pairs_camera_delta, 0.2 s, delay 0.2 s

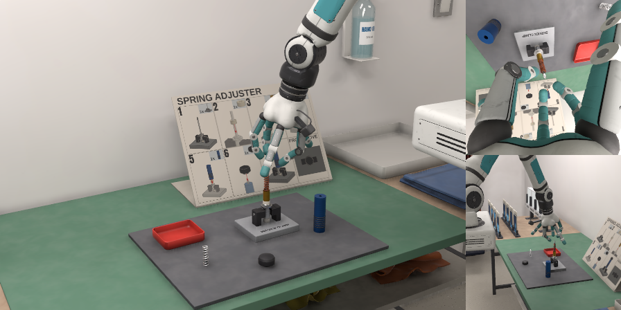R 90 0 1395, -24 86 46, -82 -43 37, 36, tips 0 -26 147, 113 -37 129, 15 21 147, -16 21 147, -111 -36 131. Camera 1417, -2 -94 -33

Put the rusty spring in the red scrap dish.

position x=-15 y=+20 z=+17 rotation rx=-5.9 ry=+3.3 rz=-9.5 grip=-14 thumb thumb_x=+0 thumb_y=+9 thumb_z=-2 index index_x=-1 index_y=+0 index_z=+1 middle middle_x=-5 middle_y=-7 middle_z=-2 ring ring_x=+6 ring_y=-7 ring_z=-2 little little_x=+0 little_y=+0 little_z=-1
